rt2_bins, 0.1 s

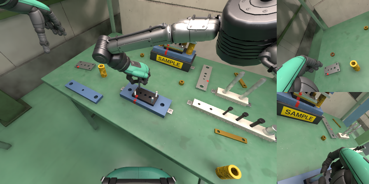R 487 -7 80, -1 -7 -100, 24 -97 7, 0, tips 18 35 106, 20 55 108, 7 45 63, -10 43 56, -22 42 51. L 519 283 261, -1 0 -100, -100 0 1, 96, tips 15 12 123, 21 -106 124, 4 -106 125, -13 -107 122, -28 -104 102. Base. Head 0 44. Camera 139 0 460, 62 0 -79, 0 -100 0

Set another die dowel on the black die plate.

0 128 128 126 128 128 128 255 128 128 128 128 128 128 128 128 128 128 128 128 128 128 128 128 128 128 128 128 128 0 128 128 128 128 128 128 128 128 128 128 128 128 128 128 128 128 128 128 128 128
